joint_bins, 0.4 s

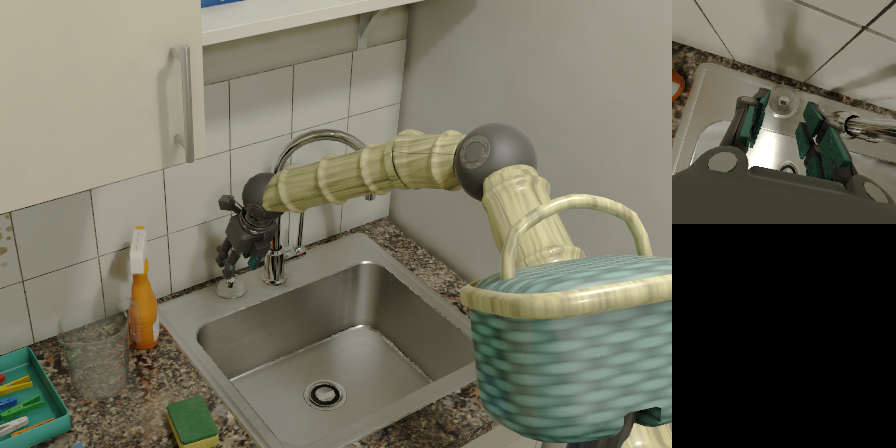R joints 117 20 29 70 -57 -34 33, 1031 -247 269, 44 1 -90, 0 -100 -1, 46. Torso joints 707. Camera -195 451 1313, 66 -50 -56, -58 -81 5

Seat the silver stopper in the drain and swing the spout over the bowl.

119 126 130 118 130 128 123 103 128
